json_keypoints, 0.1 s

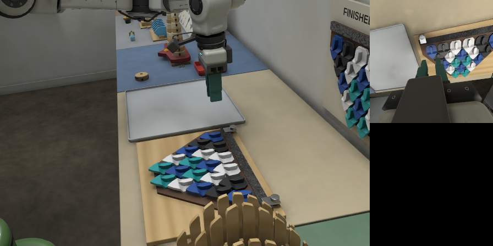R 813 -136 948, 0 0 -100, -1 -100 0, 23. Base. Camera 627 -957 1334, 11 87 -48, 98 -18 -10
{"arm": {"points": [812.4, -135.8, 1068.4, 813.1, -114.8, 948.3, 812.7, -157.5, 948.5]}, "base": [0.0, 0.0, 0.000]}

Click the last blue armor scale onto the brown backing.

{"done": true}
